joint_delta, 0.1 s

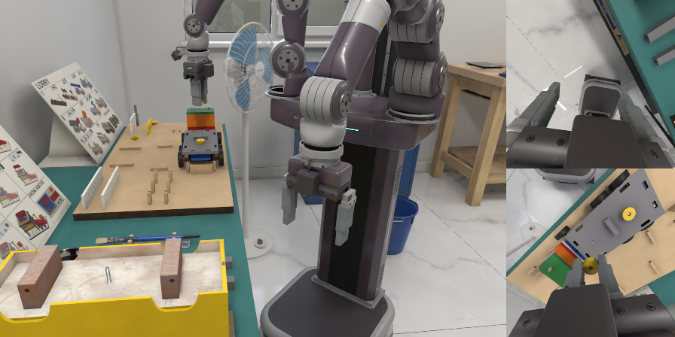R joints 56 -2 25 123 -1 35 -160, 210 -412 197, -1 -1 -100, 97 26 -1, 25. L joints -1 39 17 81 0 44 1, 524 185 124, 0 0 -100, 0 -100 0, 94. Torso joints 709. Base. Camera 1049 458 483, -72 -57 -40, -62 79 1

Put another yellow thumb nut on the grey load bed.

R496546549497513405479491 L500500500500501500499500 B500500500
